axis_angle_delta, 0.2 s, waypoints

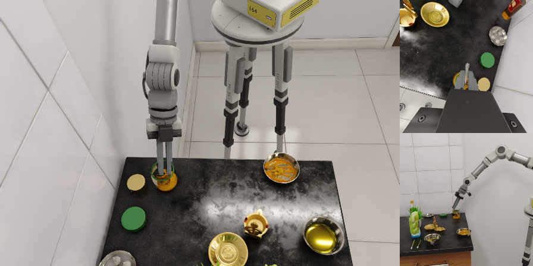R 654 294 981, 39 30 -87, 85 -47 22, 7. Camera 806 699 1677, -34 -49 -80, -75 65 -8

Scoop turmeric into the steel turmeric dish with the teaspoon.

position: 0.0 -0.1 -0.1; rotation: -0.12 0.70 0.70 7.8; gripper: 0.0
